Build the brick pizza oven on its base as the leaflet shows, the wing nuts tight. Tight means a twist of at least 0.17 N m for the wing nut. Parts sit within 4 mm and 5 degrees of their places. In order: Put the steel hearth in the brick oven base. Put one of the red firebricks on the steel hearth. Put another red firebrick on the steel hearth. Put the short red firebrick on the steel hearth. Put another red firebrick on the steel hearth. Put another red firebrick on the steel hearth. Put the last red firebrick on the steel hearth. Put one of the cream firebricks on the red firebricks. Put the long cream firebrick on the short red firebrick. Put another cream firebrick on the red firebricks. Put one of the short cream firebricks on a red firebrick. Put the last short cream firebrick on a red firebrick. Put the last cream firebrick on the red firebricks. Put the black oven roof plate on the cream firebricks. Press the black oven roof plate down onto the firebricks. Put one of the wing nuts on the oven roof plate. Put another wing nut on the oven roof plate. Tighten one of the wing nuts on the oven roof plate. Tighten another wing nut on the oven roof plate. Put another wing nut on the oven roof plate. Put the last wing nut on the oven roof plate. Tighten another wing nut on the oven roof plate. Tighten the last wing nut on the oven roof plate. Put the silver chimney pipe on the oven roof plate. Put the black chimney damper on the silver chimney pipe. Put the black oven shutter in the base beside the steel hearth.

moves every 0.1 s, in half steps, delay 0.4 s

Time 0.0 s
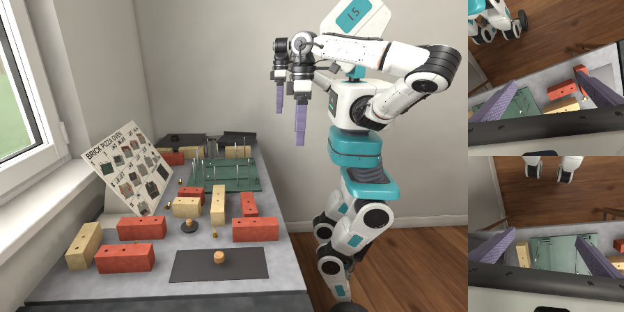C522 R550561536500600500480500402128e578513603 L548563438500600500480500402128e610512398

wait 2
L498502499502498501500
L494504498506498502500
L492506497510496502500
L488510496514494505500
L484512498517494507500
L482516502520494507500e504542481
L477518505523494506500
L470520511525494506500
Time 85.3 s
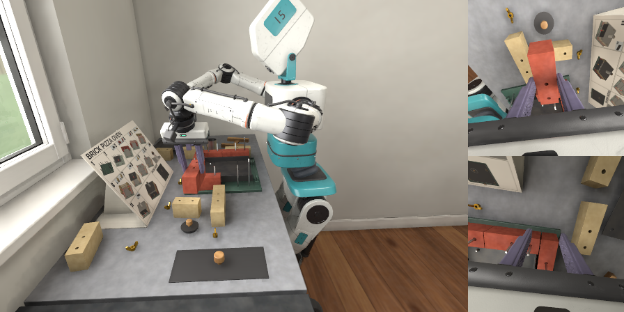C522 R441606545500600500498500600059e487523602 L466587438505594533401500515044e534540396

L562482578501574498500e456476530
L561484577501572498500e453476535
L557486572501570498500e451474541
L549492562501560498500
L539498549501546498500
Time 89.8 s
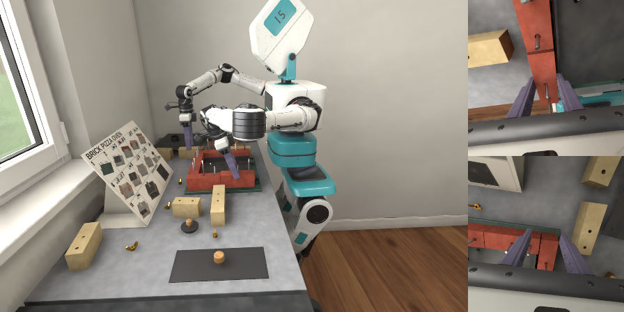C522 R441606545500600500498500600059e487523602 L499615480534594501497500600044e508543412

hold
hold
hold
hold
R499498509 L500488500
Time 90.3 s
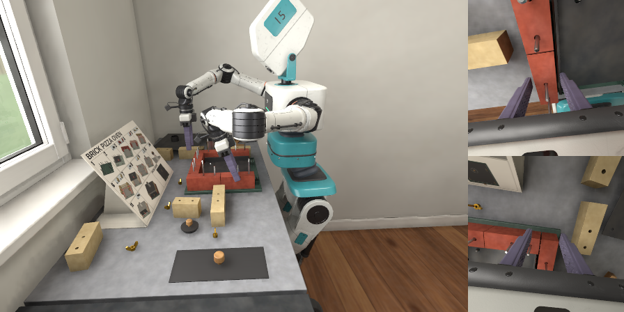C522 R441606545500600500498500600059e487523602 L499616480534594501497500600059e508543412

R497498522 L500476500
R494496543 L500466500
R492494560 L498460499
R489494578 L500464500
R489496585 L500472500
R489500575 L500484500
R491504557
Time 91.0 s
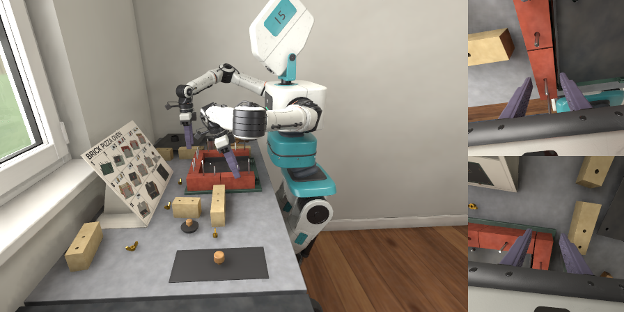C522 R441605550500600500498500600059e488523606 L499612480534594501497500600059e508542412

R495506538
R498506520500498500500
R500504507e502494501
Re500494497
hold
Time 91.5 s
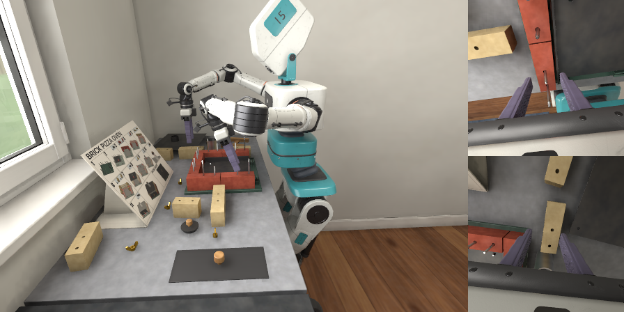C522 R438605569500600500498500600059e492525619 L499605480534594501497500600059e509539412

hold
R499512502
R500524500
R500538500
R500546500500502500500
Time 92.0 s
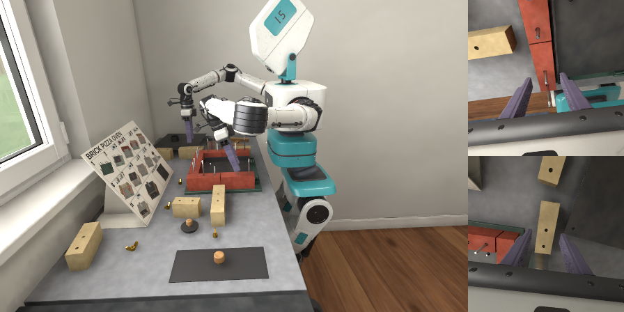C522 R437606572500600500497500600059e493524621 L499605480534594501497500600059e509539412

R500546500
R500540500
R500526500
R500514500
R500506500
